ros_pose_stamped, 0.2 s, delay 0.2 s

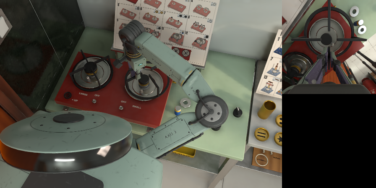R 591 85 950, 0 0 -100, -60 -80 0, 6. Base. Camera 32 -237 1918, 43 24 -87, 41 -91 -5
pose: {position: {x: 0.5905, y: 0.0847, z: 0.9503}, orientation: {x: 0.949, y: -0.315, z: -0.001, w: 0.001}}
gripper: {position: 0.0057}
base: {forward: 0.0000, left: 0.0000, turn_left: 0.000}

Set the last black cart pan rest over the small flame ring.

pose: {position: {x: 0.5884, y: 0.0995, z: 0.9329}, orientation: {x: 0.948, y: -0.319, z: 0.001, w: -0.001}}
gripper: {position: 0.0000}
base: {forward: 0.0000, left: -0.0002, turn_left: 0.000}
